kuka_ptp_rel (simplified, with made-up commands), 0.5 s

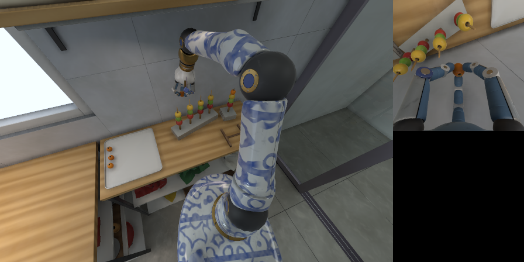R joints 10 26 33 83 -8 62 -37, 578 156 238, 17 18 -97, 50 83 24, 20, tips 0 -18 147, 15 9 147, -16 9 146. Torso joints 484. Base. Camera 13 144 698, 58 -6 -81, -10 -99 0

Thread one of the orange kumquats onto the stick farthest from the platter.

PTP_REL {A1 15.23, A2 -0.15, A3 1.47, A4 -1.64, A5 4.09, A6 0.99, A7 -25.09}
GRIP(4.8)
SET_thumb({thumb_x 0.0, thumb_y -0.4, thumb_z -0.2})
SET_index({index_x 0.6, index_y 0.6, index_z 0.3})
SET_middle({middle_x -0.4, middle_y 0.5, middle_z 0.1})
